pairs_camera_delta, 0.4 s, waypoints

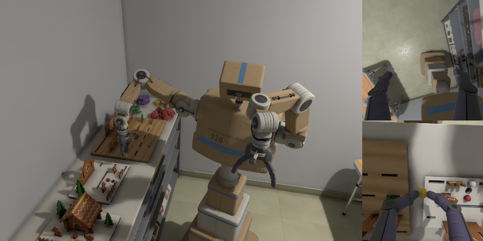R -323 190 1609, -2 85 52, -19 51 -84, 14, tips 0 -15 146, 0 15 146. L 266 207 1020, -3 86 51, -88 -26 39, 126, tips 0 75 146, 0 -74 147. Base. Camera 1094, 3 -86 -51

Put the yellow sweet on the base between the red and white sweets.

R: position x=-43 y=+78 z=-102 rotation rx=-0.3 ry=-0.2 rz=+0.2 grip=-14 thumb thumb_x=+0 thumb_y=+8 thumb_z=-3 index index_x=+0 index_y=-13 index_z=-5 | L: position x=+0 y=+1 z=-1 rotation rx=+0.1 ry=+0.0 rz=+0.0 | base forward=+0 left=+0 turn_left=+0.0
